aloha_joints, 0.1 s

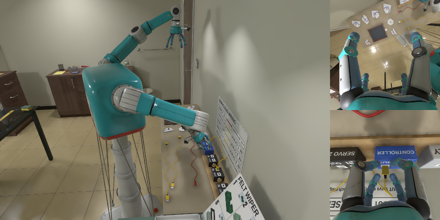R joints 61 34 -96 88 28 -71 72, 507 -211 71, 54 -25 -81, 82 39 42, 35, tips 0 -23 122, 24 0 123, 0 25 124, -25 0 123. L joints 122 39 -88 38 -64 115 -62, 530 217 651, 0 0 -100, 0 -100 0, 126, tips 0 73 123, 73 0 123, 0 -73 123, -73 0 123. Torso joints 604. Base. Camera -162 -1034 868, 38 81 -45, 90 -44 -4
[2.132, 0.688, -1.529, 0.668, -1.115, 2.012, -1.086, 1.00, 0.000, 0.073, 0.123, 0.073, 0.000, 0.123, 0.000, -0.073, 0.123, -0.073, 0.000, 0.123, 1.057, 0.593, -1.676, 1.541, 0.487, -1.233, 1.264, 0.28, 0.000, -0.023, 0.122, 0.024, 0.000, 0.123, 0.000, 0.025, 0.124, -0.025, 0.000, 0.123, 0.604, 0.000, 0.000, 0.000]

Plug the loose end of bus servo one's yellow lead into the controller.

[2.131, 0.689, -1.529, 0.671, -1.114, 2.011, -1.084, 1.00, 0.000, 0.073, 0.123, 0.073, 0.000, 0.123, 0.000, -0.073, 0.123, -0.073, 0.000, 0.123, 1.066, 0.605, -1.677, 1.626, 0.484, -1.296, 1.297, 0.32, 0.000, -0.029, 0.124, 0.025, 0.000, 0.124, 0.000, 0.025, 0.124, -0.024, 0.000, 0.123, 0.604, 0.000, 0.000, 0.001]
